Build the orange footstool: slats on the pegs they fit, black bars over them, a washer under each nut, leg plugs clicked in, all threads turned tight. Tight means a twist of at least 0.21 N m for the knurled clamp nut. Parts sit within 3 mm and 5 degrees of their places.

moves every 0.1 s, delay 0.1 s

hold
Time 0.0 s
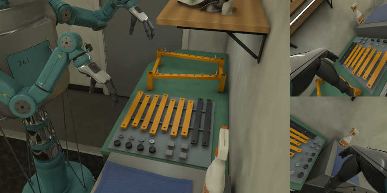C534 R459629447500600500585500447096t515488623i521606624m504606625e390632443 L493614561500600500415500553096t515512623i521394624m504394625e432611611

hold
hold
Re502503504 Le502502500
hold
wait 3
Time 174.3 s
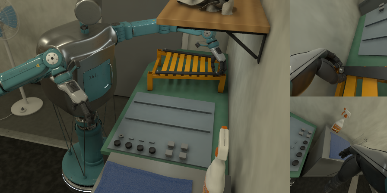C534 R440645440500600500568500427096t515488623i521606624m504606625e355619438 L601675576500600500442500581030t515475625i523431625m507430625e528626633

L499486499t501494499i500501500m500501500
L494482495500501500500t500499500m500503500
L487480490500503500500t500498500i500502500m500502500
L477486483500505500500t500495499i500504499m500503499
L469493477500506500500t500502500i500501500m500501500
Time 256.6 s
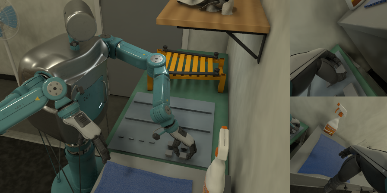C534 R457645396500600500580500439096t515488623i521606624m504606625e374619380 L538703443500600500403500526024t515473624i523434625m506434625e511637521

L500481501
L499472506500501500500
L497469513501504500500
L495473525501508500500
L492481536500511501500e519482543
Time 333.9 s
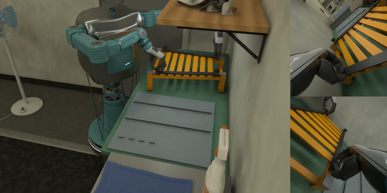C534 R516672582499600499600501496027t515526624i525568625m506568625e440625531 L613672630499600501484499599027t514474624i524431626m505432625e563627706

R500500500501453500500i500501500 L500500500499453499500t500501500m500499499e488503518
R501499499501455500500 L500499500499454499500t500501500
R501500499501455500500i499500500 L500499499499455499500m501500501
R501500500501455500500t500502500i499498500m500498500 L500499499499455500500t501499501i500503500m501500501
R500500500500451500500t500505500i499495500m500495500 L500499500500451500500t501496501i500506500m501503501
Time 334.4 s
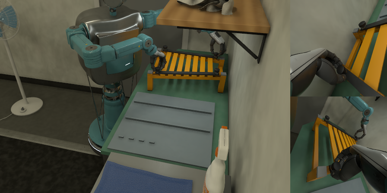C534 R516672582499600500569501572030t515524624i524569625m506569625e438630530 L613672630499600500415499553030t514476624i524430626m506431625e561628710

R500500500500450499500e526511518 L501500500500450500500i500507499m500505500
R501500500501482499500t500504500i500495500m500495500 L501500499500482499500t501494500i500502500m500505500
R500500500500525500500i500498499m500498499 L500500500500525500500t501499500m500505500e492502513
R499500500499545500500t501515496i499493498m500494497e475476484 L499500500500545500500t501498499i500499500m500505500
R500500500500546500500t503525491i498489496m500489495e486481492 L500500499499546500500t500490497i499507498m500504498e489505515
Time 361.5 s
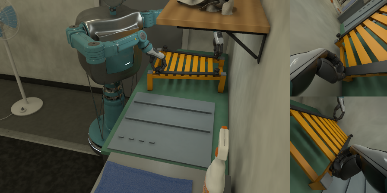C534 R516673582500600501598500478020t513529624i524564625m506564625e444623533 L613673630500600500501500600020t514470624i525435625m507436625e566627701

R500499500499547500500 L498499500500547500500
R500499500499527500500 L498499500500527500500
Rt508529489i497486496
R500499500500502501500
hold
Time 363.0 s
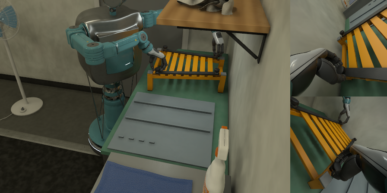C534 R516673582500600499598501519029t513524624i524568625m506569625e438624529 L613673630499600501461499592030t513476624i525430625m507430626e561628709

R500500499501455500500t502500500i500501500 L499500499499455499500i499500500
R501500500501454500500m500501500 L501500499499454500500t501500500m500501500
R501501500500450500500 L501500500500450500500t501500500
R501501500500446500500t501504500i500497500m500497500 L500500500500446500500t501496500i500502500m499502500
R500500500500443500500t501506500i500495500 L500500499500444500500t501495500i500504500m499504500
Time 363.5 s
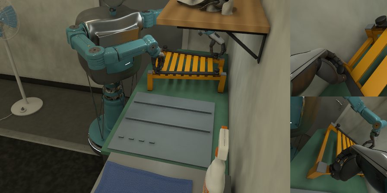C534 R516673582500600500541500591031t515524624i524569625m506569625e446633535 L613673630499600500402499521031t514476624i524431625m507431625e565627703

R500500501500453500500m500496500e535496529 L500500499500454499500t501495500e519496463
R500500501499494500500t500500499i500495500m500496500 L500499500501494499500t501500500i500504500m500504500
R500500500498535500500t499502499i500499500m500501500 L500498501501534500500i500504500m500504500
R499500499499553500500t500514496i499494498m500496498e461492470 L499500501500553501500i500504500m500499500
R499500499500555500500t503525492i498490496m499491496 L499500500500555501500t500491498i499503499m500501499
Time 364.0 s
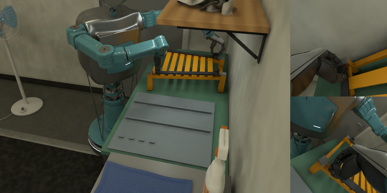C534 R516673582500600500517500598024t515526624i524565626m507565625e449633537 L613673630500600500400500496025t516475625i524434625m506435625e567627700

R499499500500551500500t505531489i497486495m499487495 L499500499500551500500t501480494i498508497m500507497
R500499501501546499500t506529489 L500500500499547500500t502471490i498513496m500513495
R500498501501534499500t507528490 L501499500498535500500t502472489i498515495m500514494
R500498501501516499500 L501498499498517499500
hold
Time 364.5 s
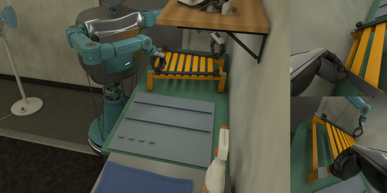C534 R516673582500600500587500549020t512529624i523564625m506564624e436623529 L613673631500600500434500575021t516471624i524435625m506436624e560628711

Rt508528489 L500498499500500500500m499513495
hold
hold
R500499501500518500500e502498501 L500499499500518500500
R500499501499536501500e506509502 L499499499500536500500
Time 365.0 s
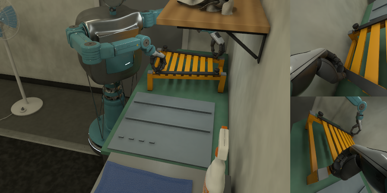C534 R516673582500600500589500545020t513530624i524565625m506564624e436623528 L613673630500600500438500578021t516471624i524435625m506436625e560628710

R501499501499544500500 L499499499500544500500
R501499500500548500500t509528489i498485495 L499499499500548500500
R501499500500545499500 L499499499499544500500
R501499500499527499500 L499499499499526500500
L499498499500509500500
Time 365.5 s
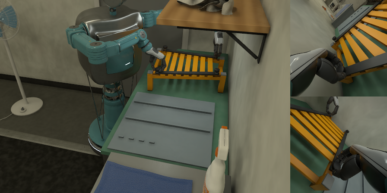C534 R516673582500600501596500470020t512529624i524564625m506564624e444624533 L613673630500600500509500600020t517471624i524436625m506436625e566627701

R501499500499502500500
Rt511528489 Lt500472490i498513496m500513494
hold
R501499500500508500500 L499499499500507500500
R501499500500528501500t512529489 L499499500500528500500
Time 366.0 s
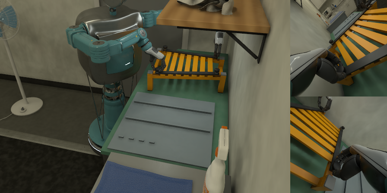C534 R516673582500600500594500466020t512529624i524564625m506564625e445624534 L613673630500600500514500599020t516471624i524436625m506436625e567627700

R501499500500540500500 L499499500500540500500
R501499500499528500500 L499499499500528500500
R501499500499511500500t514529488
hold
hold
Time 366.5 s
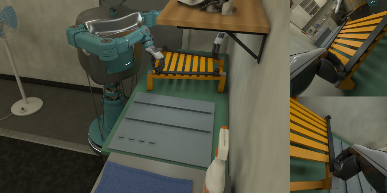C534 R516673582500600500574500432020t510529624i524564625m506565625e453624540 L613673630500600500552500586021t516471624i524436625m506436625e571626690

R500499499500500500500t511520494i498491497m499491496 L499499500500499500500t500481494i499508498m500509497
R500499499500495500500t503505499i499498499m500498499 L499499500500494500500t500495499i500502499m500502499
R500499499500477500500t500499500i500501500m500501500 L499499501501476500500t500501500i500499500m500499500
R500499499500459500500t500499500i500501500m500502500 L499500501501458500500t500501500i500499500m500499500
R500499499499451500500t500499500i500502500m500503500e468502477 L499500501500450500500t501502500i500498500m500498500
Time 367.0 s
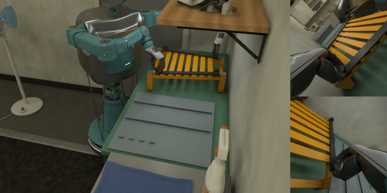C534 R516673582500600501587500451023t511527624i524565625m506566625e446625535 L613673630500600501530499595024t515473624i525435625m506434625e568627699

R500500500499449500500t499498500i500502500m500503500 L500500501499449500500t501502500i500497500
R500500500500451500500t499497499i500503499e476499486 L501500501499450500500t501503500i499496500m500498499e483505526
R500500499501453500500t499497499i500502500 L500500500499453500500
R500500499501454500500t501497500i500501500 L500499500499455500500i500499500
R501500499501455500500t503499501 L500500500500455500500t499501500
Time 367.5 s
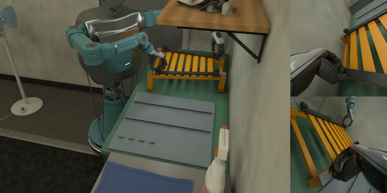C534 R516673582500600499595500530029t510524623i524569625m506569625e436625529 L613673630500600500451500587030t516476624i524431625m506431625e560628710

R501500499500455500500t504500501 L500500500500454500500t499500500m500500501
R500500500500451500500 L500500499500451500500
R500500500500447500500t502502500m500499500e530507520 L501500500500447500500t499498500i499502500
R501501500500444500500t501505500i500496500m500496500 L501500500500444499500t499494500i499505500m500505500
R500500501500446500500t501505500e540490532 L500500500500447499500
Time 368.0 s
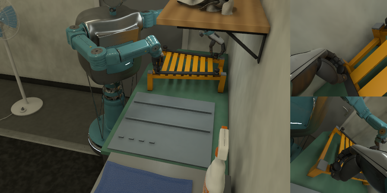C534 R516673581500600500527500596030t514524624i524569625m506568625e449632537 L613673630499600500400499506030t515476624i524432625m506431625e567627700

R499500501500481500500t501505500i499501500m500496500 L500500500500481500500t500495500i500505500m500505500
R500499500499525500500t501502500i499500500m501500500 L500500500501524501500t501500500i500499500m500505500
R499500500498549500500t500514496i499495499m500495498 L499500501501548500500t503490498i500504499m500503499
R500500499499554500500t502524492i499488497m500489495 L499500500500554500500t502479493i499510497m500508496
R500500500500551499500t504528489i498486496m499486494 L499500499500551500500t502469488i498517494m499512494e484504526
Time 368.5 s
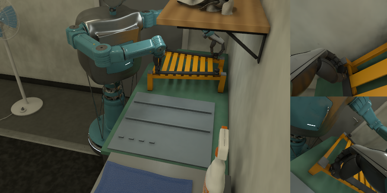C534 R516673582499600499540501592022t513529624i524566625m506566625e442628532 L613673631500600501402500520022t516472625i524433626m506437625e563627707

R500499500501546499500t506525490i498488496m499488495e479472489 L499499498499546500500
R500498500501540499500t510526491i498488497m499487495 L499499498499540500500t500473489i497518494e495503508
R501498499501525499500t514527490m499485494 L499498498499525500500
Rt516527490 L499498498
Ri497490496
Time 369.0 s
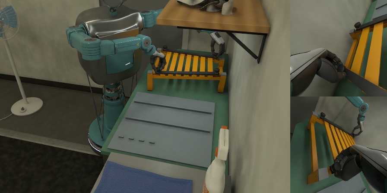C534 R516674582500600501587500549018t505530623i525562625m507565625e436618529 L613673631501600500435500576019t517470624i524433625m505438624e560628711

Rt518528490
Rt513522493i498492497m499488495 Lt498473489
Rt505507499i499497500m500496499
R500499499499500500500t499500500i501500500m500501500
R500499499499498500500t499499500i500501500m500502500 Lt497473489
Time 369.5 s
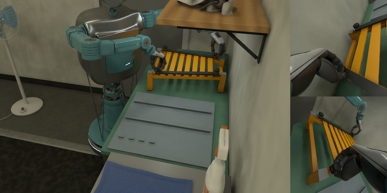C534 R516673582500600501587500549019t506530623i525562625m507565625e436618529 L613673631500600500435500576019t517470624i524433625m505438624e560628711

R500499499499495500500t500499500i500502500m500502500
R500499499500482500500t500498500i500502500m500502500
R500500499500469500500t508500501i498500500m499500500e509529503
R500500500500473500500t510501501m499496500 Lt496473489
R499500500500487500500t509501501i498499500
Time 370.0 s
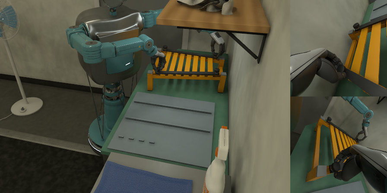C534 R516673582500600500568500573025t508527624i525566625m507568625e438627530 L613673631500600500435500576019t517470624i524433625m505438624e560628711

Rm500496500 L499498498500501500500
Rt502503500m501500500
Rt502515496i499493498m500495498
Rt503525491i499488496m499490495 Lt496473489
R499500500500507500500t504530488i498485495m499486494 L499499499500514501500
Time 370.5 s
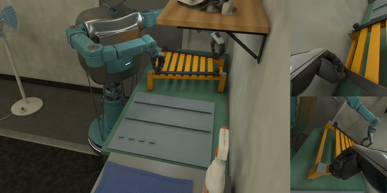C534 R516673582500600500564500577021t513529624i524565625m506565625e439627530 L613673631501600500435500576019t516470624i524434625m505438624e560628711

R500500501500517500500t504529489i498485495 L499499499500533501500
R500499501500522500500 L499499499501545500500
R500499500500522500500 L498499499501550500500
R500499499500520500500t509529489 L498499498500547500500
R500499499500512499500 L498499498499530500500t495474489m502510495
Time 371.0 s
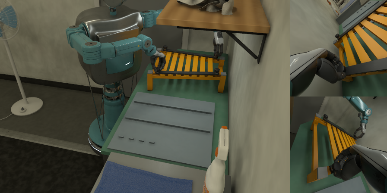C534 R516673582500600500586500551019t506530623i524562625m507565625e436622529 L614673631500600500503500600019t516470624i523434625m504438624e565627703

Rt513529489 L497498499
R500499498500501500500
Rt515529489i497489496 Lt492473489m501509496
hold
Rt516529489m498486494
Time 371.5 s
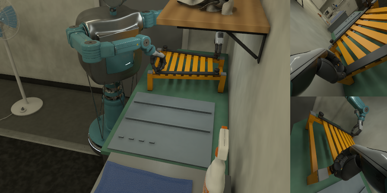C534 R516673582500600500587500549018t506530623i524562625m507565625e436621529 L614673630500600499511501599020t517470624i524434625m506438625e566627701

Rt512521494i498492497m499490496 L496499499501507500500
Rt504506499i500497499m500497499 L497499500501527500500
Rt500499500i500501500m501500500 L497499500501542501500e518494461
R501499498500499500500t500499500i500501500m500501500 L496499500501531501500t491473489
Rt500498500i500502500m500502500 L496499500501514500500
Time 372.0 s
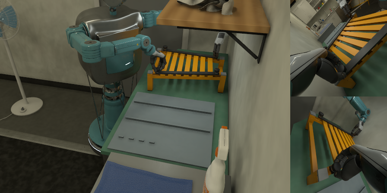C534 R516673582500600500587500549022t506528623i525564625m507566625e436621529 L614673630500600499547501588018t513470624i524434625m506439624e570626693

Rt500498500i500502500m500503500 Lt500475490i498520493m500507497
Rt502493500i499506500m500506500 L495498503t506480493i498520493m500507497
Rt505492500i499509500m500506500 Lt516483494i498516495m499508496
Rt507494501i499510500m499504500
Ri500504500 Lt516482494i497515495m500507496
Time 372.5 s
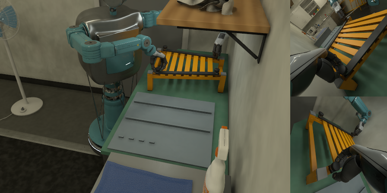C534 R517673581500600500587500549038t510520624i524574625m507573625e436621529 L614674629501600499552501585001t502457619i525438625m505445622e572626689

Rt504500500i500499500 Li497516495m500507497
R497499502 Lt515481493m500508496
Rt502501500 Lt515481493i496518495
hold
hold
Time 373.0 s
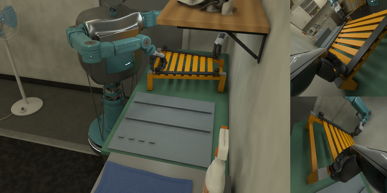C534 R516673582500600500587500549037t515521624i524573625m506573625e436621529 L614673629500600498552501585000t502457620i524438626m506446623e572625689

hold
L496500506502499501500t514480492m500508496
L496500506502498500500t511490497i499510496m500502499
L496500506502498500500t510506502i500500498m501492501
L496500506502495500500t509517504i500493499m500487502
L496500505501479501500t510518504i500493499m501485502
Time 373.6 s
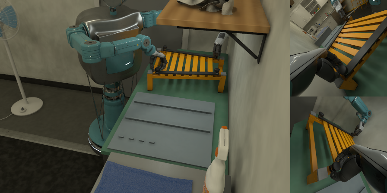C534 R516673582500600500587500549037t515521624i524573625m506573625e436621529 L614673629501600499548501587009t502461620i524436625m506440624e571626690

L497500506501465501500t515504505i500499500m500496502
L497500505501473500500t512498502i500499500m500499500
L499500501500489500500t507485497i499505499m500506498
Lt504476492i498510497m499511496
Lt505468487i498514496m499514494
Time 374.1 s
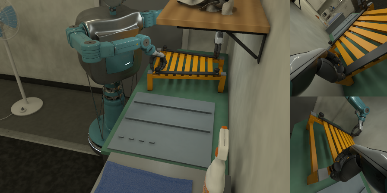C534 R516673582500600500587500549037t515521624i524573625m506573625e436621529 L613673631500600500516500599022t513471625i524434625m506434625e567627700

hold
L499499499500502500500i498513496m500512495
L499499498500512500500t504469488
L499499498501522500500
L499499498501526500500t502469488
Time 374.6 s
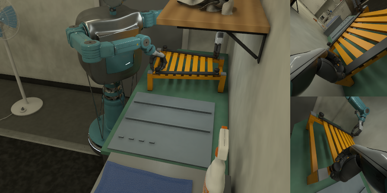C534 R516673582500600500587500549037t515521624i524573625m506573625e436621529 L613673631500600499527501596020t515470625i524434625m506436624e568627699

L498499499500524500500
L498499499500515500500t497469487m500510496
hold
Lt494469487
hold
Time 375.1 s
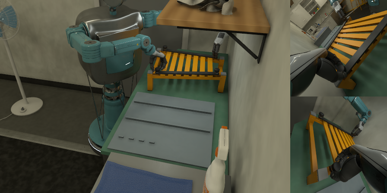C534 R516673582500600500587500549037t515521624i524573625m506573625e436621529 L613673631500600500551500586020t519470625i523434625m505436624e571626690

Lt495476491i499510497m500507497
Lt498492498i500504499m500503499
L498499499500500500500t500501500i500499500m500499500
L498499500500499500500t500501500i500499500
L499500500501495501500t500501500i500498500m500497500
L500500500501480501500t500501500i500497500m500497500
L500500500500466500500t496497499i500502500m501498501
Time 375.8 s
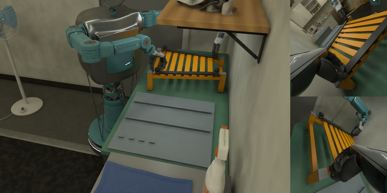C534 R516673582500600500587500549037t515521624i524573625m506573625e435621529 L613673630500600500544500590026t519474625i523432625m505434624e570626693

L499499501499474500500i500504500m501498501
L499499501499489500500t497497499i500504500
L500500499500498500500t500497499i500499500m501500500
L500500500t502486496i499504498m500505498
Lt503475492i499509497m500511496
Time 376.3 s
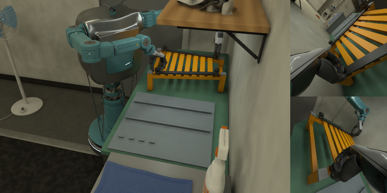C534 R516673582500600500587500549037t515521624i524573625m506573625e436621529 L613673630500600500516500599026t515474625i524433625m506432625e567627700

L500500500500503500500t503471490i499512496m499512495
L500499499500512500500t502479494i499509498m500508498
L499499499500522500500t502479493i498510497m500508497
L499499499500526500500t501476492i498512497m500509497
L499499499500523500500t500473490i498513497m500511496e510496477
